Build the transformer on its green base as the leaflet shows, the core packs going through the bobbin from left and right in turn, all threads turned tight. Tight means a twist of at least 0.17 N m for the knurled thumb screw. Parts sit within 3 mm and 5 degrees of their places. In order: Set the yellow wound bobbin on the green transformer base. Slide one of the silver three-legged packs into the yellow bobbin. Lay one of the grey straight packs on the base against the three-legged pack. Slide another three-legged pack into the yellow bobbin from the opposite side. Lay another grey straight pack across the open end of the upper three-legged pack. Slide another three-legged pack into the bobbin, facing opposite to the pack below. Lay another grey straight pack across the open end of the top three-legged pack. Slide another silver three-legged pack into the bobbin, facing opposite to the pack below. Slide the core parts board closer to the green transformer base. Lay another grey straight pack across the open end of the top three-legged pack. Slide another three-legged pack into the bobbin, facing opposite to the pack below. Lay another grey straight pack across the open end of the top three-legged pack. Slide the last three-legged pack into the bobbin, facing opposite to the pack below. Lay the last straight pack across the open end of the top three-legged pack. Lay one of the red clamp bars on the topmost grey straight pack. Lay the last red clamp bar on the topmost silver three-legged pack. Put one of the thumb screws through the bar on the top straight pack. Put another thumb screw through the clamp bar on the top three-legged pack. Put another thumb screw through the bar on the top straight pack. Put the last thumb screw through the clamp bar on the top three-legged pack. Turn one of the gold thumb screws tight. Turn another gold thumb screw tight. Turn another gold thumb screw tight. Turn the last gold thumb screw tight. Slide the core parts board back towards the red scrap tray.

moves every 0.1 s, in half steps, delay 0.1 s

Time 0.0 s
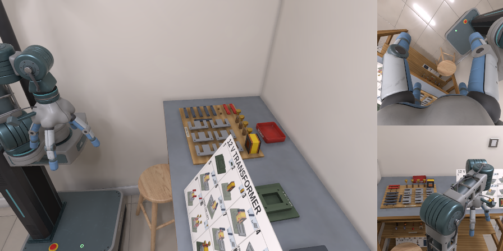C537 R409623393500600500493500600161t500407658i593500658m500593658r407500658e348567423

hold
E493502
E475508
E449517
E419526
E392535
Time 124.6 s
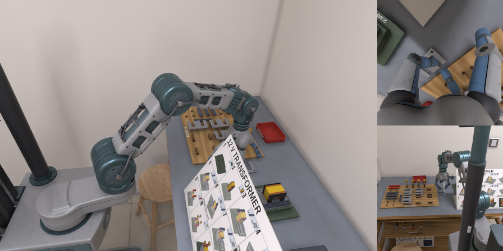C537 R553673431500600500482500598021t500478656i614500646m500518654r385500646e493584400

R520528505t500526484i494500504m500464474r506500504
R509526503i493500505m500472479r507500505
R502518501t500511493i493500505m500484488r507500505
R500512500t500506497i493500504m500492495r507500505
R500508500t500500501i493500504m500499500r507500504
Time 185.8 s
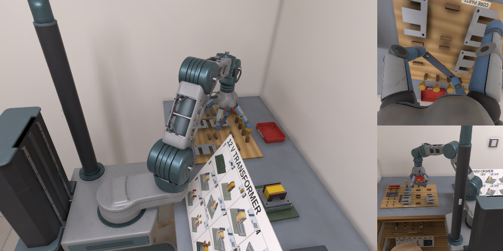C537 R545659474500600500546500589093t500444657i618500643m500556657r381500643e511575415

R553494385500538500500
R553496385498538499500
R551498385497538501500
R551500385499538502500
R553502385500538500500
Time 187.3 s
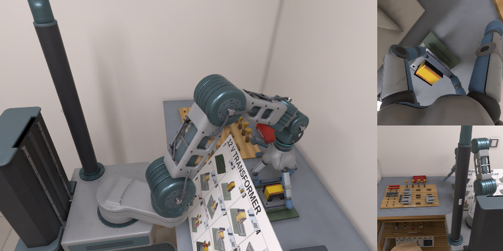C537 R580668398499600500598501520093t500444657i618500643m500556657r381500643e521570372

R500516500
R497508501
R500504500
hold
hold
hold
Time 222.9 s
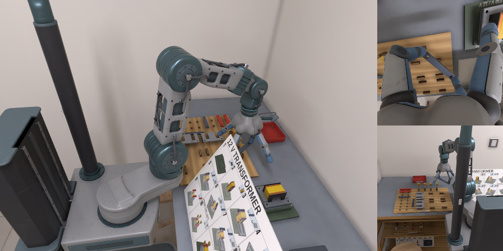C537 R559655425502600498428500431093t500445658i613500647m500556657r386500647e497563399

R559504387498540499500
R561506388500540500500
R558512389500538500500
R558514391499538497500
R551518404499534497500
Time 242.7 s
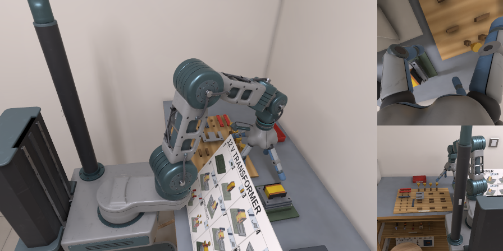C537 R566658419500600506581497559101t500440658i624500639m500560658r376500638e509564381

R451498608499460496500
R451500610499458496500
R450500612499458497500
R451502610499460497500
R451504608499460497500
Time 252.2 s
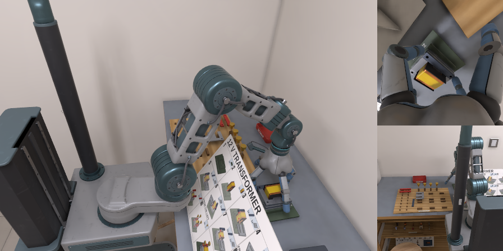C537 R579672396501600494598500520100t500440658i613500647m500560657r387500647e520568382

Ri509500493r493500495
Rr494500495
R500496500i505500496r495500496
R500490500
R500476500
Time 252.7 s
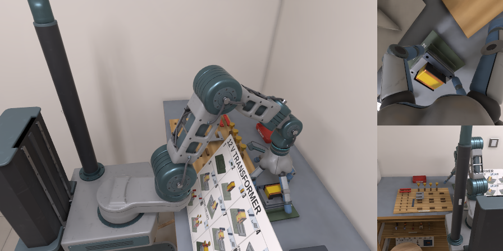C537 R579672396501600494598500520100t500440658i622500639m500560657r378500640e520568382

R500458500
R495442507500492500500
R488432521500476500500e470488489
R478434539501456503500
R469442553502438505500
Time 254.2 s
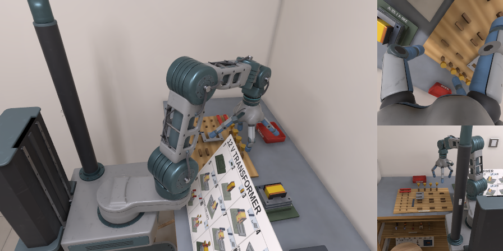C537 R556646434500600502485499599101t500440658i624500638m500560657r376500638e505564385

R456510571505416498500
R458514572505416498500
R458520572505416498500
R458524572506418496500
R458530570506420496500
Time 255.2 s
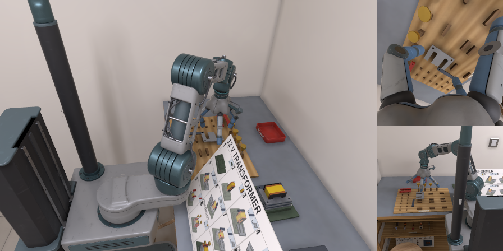C537 R534661471499600509400499493101t500440658i624500638m500560657r376500638e506569406

R494536511503486499500
R497526503
R500516500
R501508498500500500500
hold
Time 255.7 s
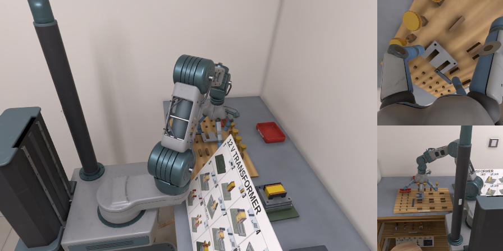C537 R533669473499599510401500483101t500440658i624500638m500560657r376500638e507571408

R500500500
hold
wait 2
R500516500
R498532499
R498540499502500501500
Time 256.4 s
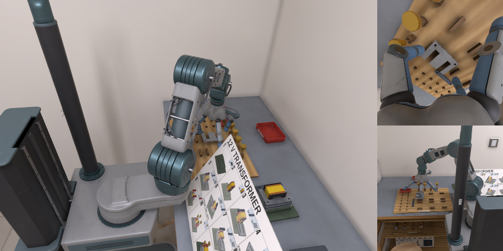C537 R533671473499600510401500483101t500440658i624500638m500560657r376500638e507571409

R498536499
R501526498
R500516500
R500508500
R500502500
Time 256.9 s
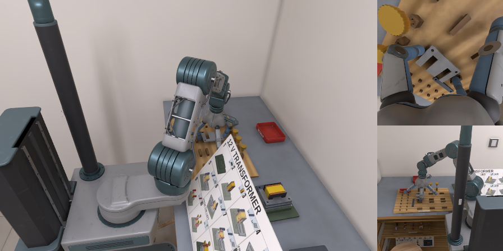C537 R533679473498599511401500483101t500440658i624500638m500560657r376500638e509573412

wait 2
Rt500505500m500495500
hold
Rt500505500m500495500
Rt500499500m500495500
Rt500503500
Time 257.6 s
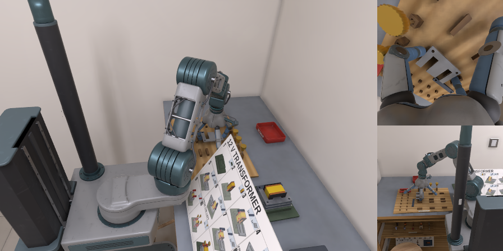C537 R533679473498599511401500483094t500443658i624500638m500556657r376500638e509573412

Rt500506499i496500503m500490499r504500503
Rt500507499i493500506m500492499r507500506
Rt500507499m500491499
Ri493500505r507500505
Ri493500505m500490499r507500505
R500496500i493500505r507500505
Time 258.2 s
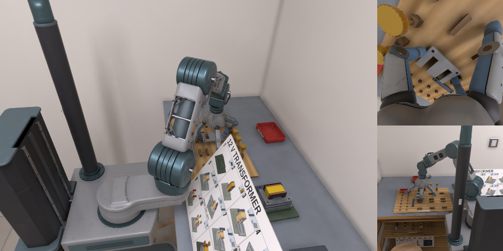C537 R533679473498599511401500483092t500445657i616500645m500555657r384500645e509573412

R500490500i493500505r507500505
R500476500i493500505r507500505
R500458500i493500504r507500504
R505436493499510502500i493500504r506500504
R513420481497524503500
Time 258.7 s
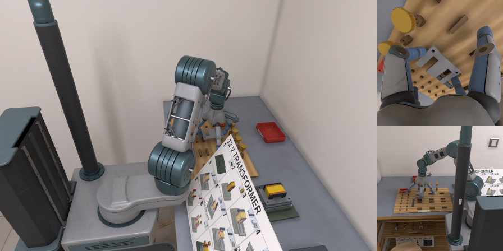C537 R533671473498599511401500486092t500445657i605500652m500555657r395500652e508571408

R523416464494544504500i495500502r504500502
R533424450494564504500r501500500
R540438440494580504500
R545454433492588506500r502500501
R546464431492590506500
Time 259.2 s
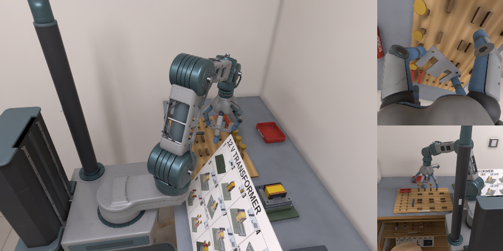C537 R542653459499600506410497544092t500445657i600500654m500555657r398500653e506566397

R546472431492590504500
R544478431493590502500
R546486429493592502500
R546490429493592502500
R546494429494592500500
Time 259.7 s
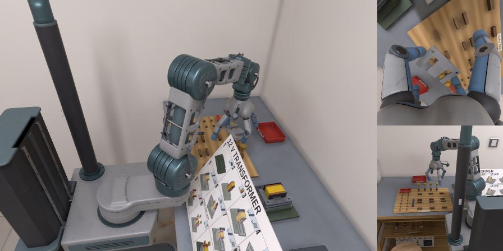C537 R553648443500600501465499594092t500445657i600500654m500555657r400500655e505564391

R546498429492592497500
R546502429492592497500
R546508431493592495500
R546514431494592494500
R544522431494590494500
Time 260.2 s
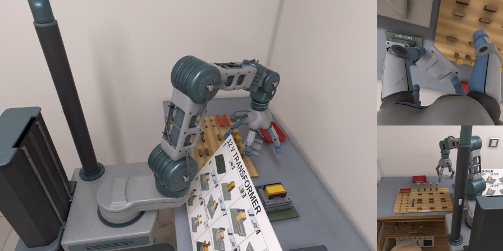C537 R565649424501600495548504588092t500445657i600500654m500555657r400500655e507564387

R544530431494588492500
R542538436494582492500
R534542446496570492500
R527546461496552494500
R518546474498534495500
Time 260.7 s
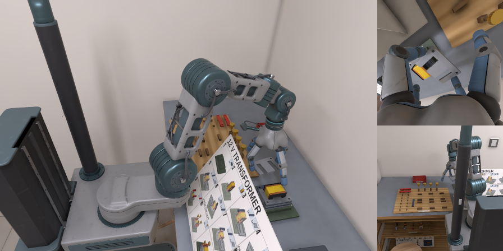C537 R576658408501600490594502533092t500445657i600500654m500555657r400500655e513566387

R509540486499520497500
R503526492
R501514496501502498500
R500508500
hold
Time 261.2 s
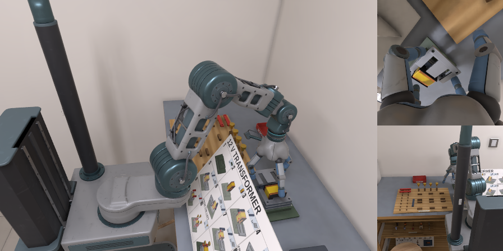C537 R578667405502599489598501520092t500445657i600500654m500555657r400500655e518568387

hold
hold
hold
R499502497
R498506495502500501500
R498508495504500499500
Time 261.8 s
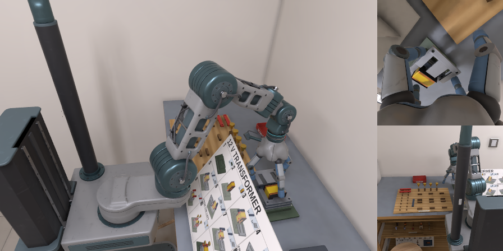C537 R577668404502599490598501520092t500445657i600500654m500555657r400500655e518568387

R499508496506500500500
R499508496
R499508496
R501506498
R501504496
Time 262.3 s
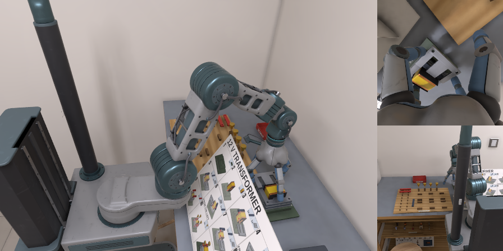C537 R577670403501600492598500520092t500445657i600500654m500555657r400500655e519568386

R501502496
R499500496
R500498494
R501498492
R501498490
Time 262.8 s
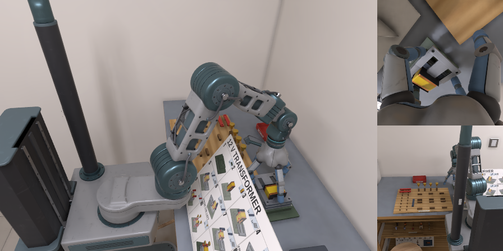C537 R577671402502600492598500520092t500445657i600500654m500555657r400500655e519568385

R502500488
R503500486
R502498488e502502488
R502498488e502500488
R502498488e501500492
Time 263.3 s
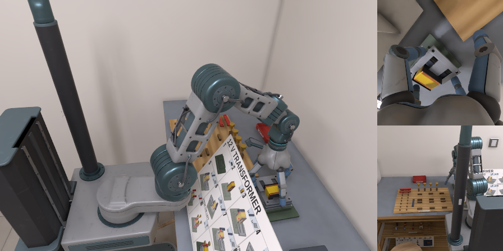C537 R578671399502600492598500520092t500445657i600500654m500555657r400500655e519568383

R501500490e500500494
R501500490
R500498487
R501498485
R503500486
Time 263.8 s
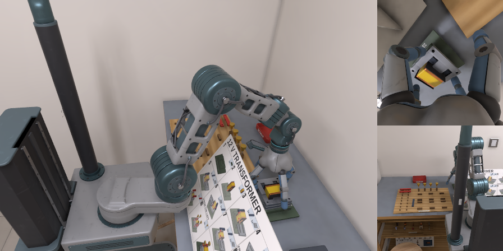C537 R579671396502600492598500520092t500445657i600500654m500555657r400500655e519568381

R502500488
R502498488
R502498488
R502500488
R501500490
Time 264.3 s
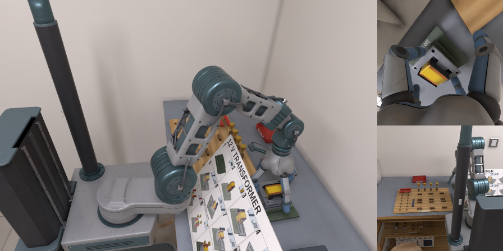C537 R579671393502600492598500520092t500445657i600500654m500555657r400500655e520568380

R501500490
R501500492
R500500494
hold
hold
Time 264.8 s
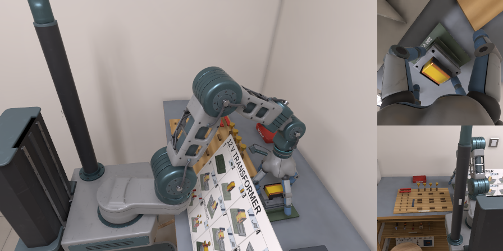C537 R580671391502600492598500520092t500445657i600500654m500555657r400500655e520568379

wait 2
Rt500504500m500493499
Rt500501500m500498500
Rt500498500m500502500
Rt500496500m500504500
Rt500496500
hold
Ri510500495r490500494
Ri517500490r485500491
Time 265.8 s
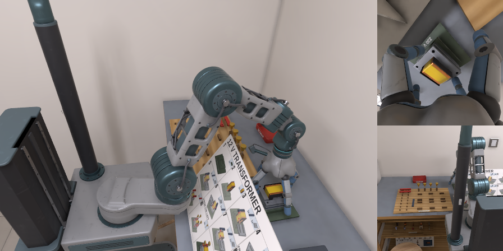C537 R580671391502600492598500520100t500441657i600500654m500559657r400500655e520568379

Rr485500491
Ri513500490r486500490
R500498500i510500492r490500492
R500492500i508500494r493500494
R500482500r495500495
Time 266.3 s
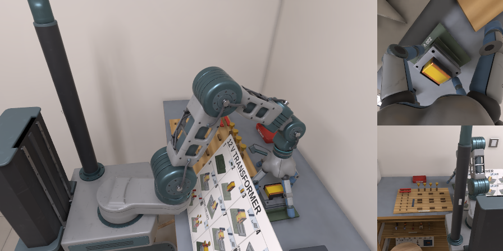C537 R580671391501600492598500520100t500441657i619500642m500560657r381500643e520568379

R500466500
R497456508500494500500i501500499
R493458527499480502500
R484466552499462504500
R475472572501446504500
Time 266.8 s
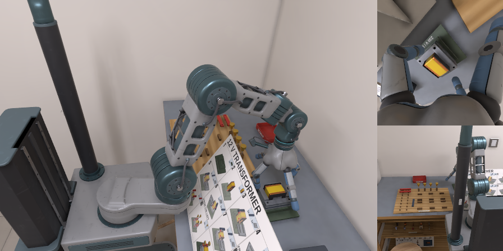C537 R579662393502600492597500526100t500440657i624500638m500560657r376500639e516566379

R466478584501434504500
R460484588500428506500
R458488589500426506500
R456492588502426507500
R452492587502426505500
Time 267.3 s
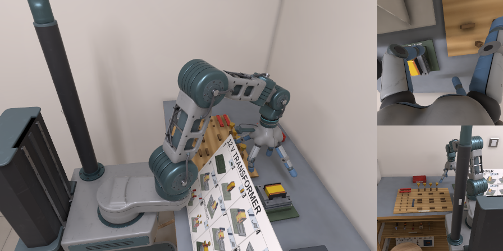C537 R569656417502600493560504580100t500440657i624500638m500560657r376500639e511565386

R450494586502426505500
R448496586501426504500
R447500583501426504500
R445500583502424505500
R442500579502424505500
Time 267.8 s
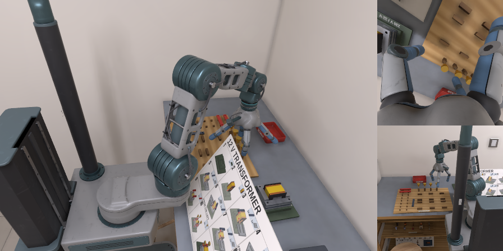C537 R557655438501600495502505600100t500440657i624500638m500560657r376500639e508566393

R440502579501426503500
R439504578501426503500
R437506575503426503500
R434506572503426503500
R432508572503426503500
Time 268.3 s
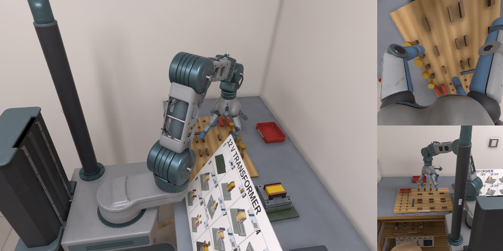C537 R541656459501600497437503578100t500440657i624500638m500560657r376500639e505567403

R430512571501426503500
R432514567502428501500
R429516564502430501500
R431520558504434501500
R441526547504444501500
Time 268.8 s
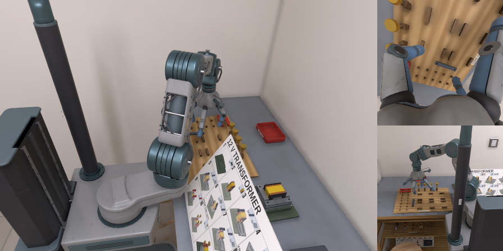C537 R522659477500600498402501521100t500440657i624500638m500560657r376500639e500569414

R456532533502458501500
R474536519502476501500
R488538509500490500500
R497530501
R500518500
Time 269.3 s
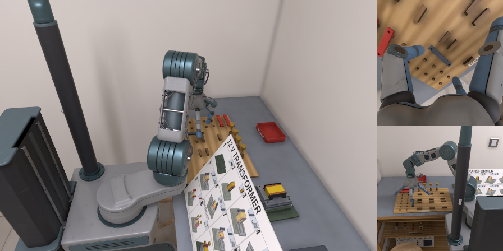C537 R512668485500600499401500488100t500440657i624500638m500560657r376500639e498572421

R501510498
R501506498
hold
hold
R499514497502500501500t500499500m500501500
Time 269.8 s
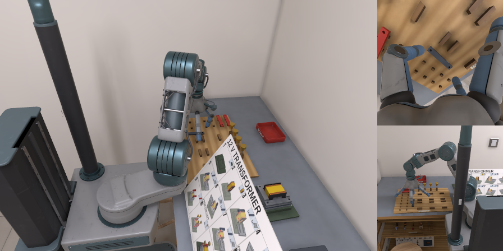C537 R512671485500600499401500488100t500440657i624500638m500560657r376500639e498573422

R499532496
R499540496
R501536498t500499500m500501500
R500526500
R500516500
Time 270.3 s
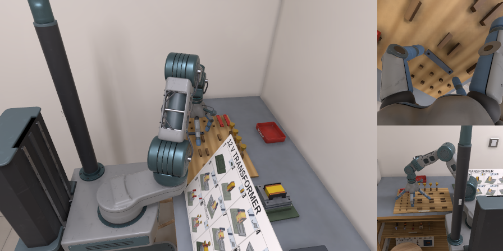C537 R512678484500600500401500488102t500440657i624500638m500560657r376500639e499575424

R501508498
hold
hold
hold
Rt500510500m500495500
hold
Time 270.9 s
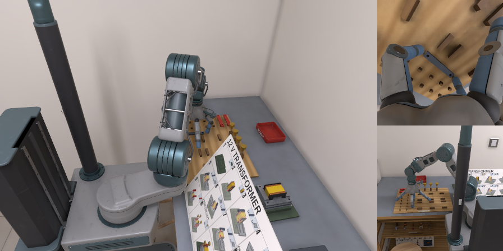C537 R512681484500600500401500488102t500439657i624500638m500561657r376500639e499575425

Rt500505500m500495500
Rm500495500
Rt500499500m500495500
Rt500502500m500497500
Rt500503500i498500502r502500501
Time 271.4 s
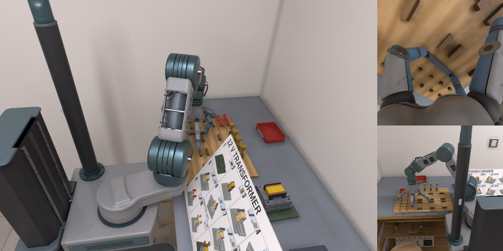C537 R512681484500600500401500488090t500446657i624500638m500555657r376500639e499575425

R500500500t500504500i497500503m500498500r503500502
R496500501500502500500m500497500r504500503
R489500502500506500500i497500502r504500504
R478502503500514500500r503500502
R465502503500524500500i498500501r504500503
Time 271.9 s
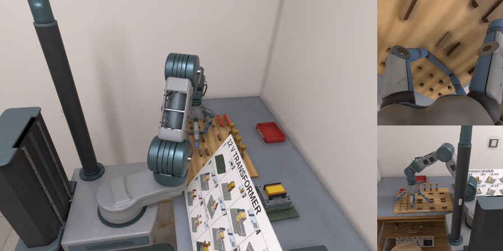C537 R511680484500600500400500492087t500448657i620500642m500554658r380500642e498575425

R453502502500532500500i496500503r502500501
R444502503499536502500i497500503
R441500505499538502500r501500501
R441502505500540500500
R444502503500542500500
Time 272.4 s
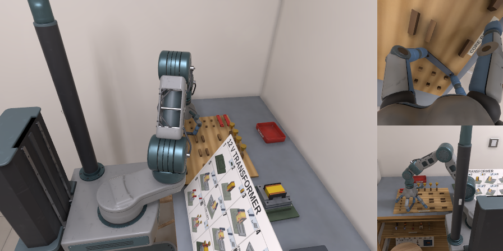C537 R498680485500600500403500522087t500448657i617500644m500554658r383500644e493574426

R452500504499544502500i501500499
R466502507499550502500
R478502509499556502500
R483502511500560500500i499500501
R486502510500560500500
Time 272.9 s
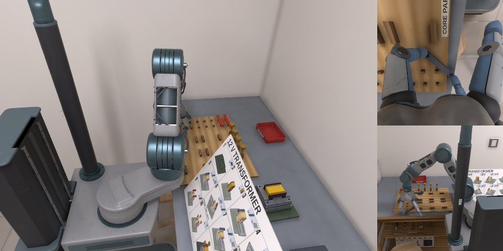C537 R488680487500600500423500563087t500448657i617500644m500554658r384500645e488573428

R487502512500558500500
R490500518499554502500i501500499
R491500525499548502500i503500498
R494502530500540500500
R496502530500536500500i501500499
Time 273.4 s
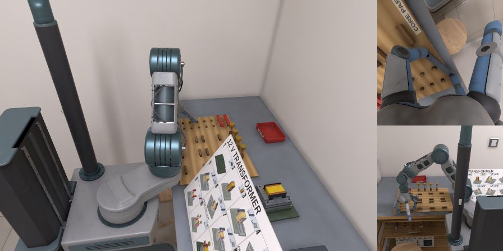C537 R485680492500600499462500592087t500448657i618500644m500554658r384500645e485573432

R496502530502534501500i501500499
R498500531502536501500
R495500532500536500500i498500501
R495502532500536500500i497500502
R495502532501536498500t500503500m500497500
